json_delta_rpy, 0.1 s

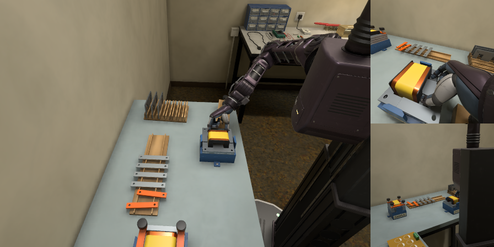R 346 -51 77, -17 54 -82, 96 28 -1, 31, tips 13 10 105, 13 69 105, 6 36 62, -8 34 53, -18 33 48. Base. Camera 265 573 662, 25 -71 -66, -94 -34 1

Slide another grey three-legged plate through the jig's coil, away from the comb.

{"arm": {"position": {"x": 0.5, "y": -1.9, "z": 6.0}, "rotation": {"roll": 0.1, "pitch": -0.1, "yaw": 0.5}, "grip": 0.39}}
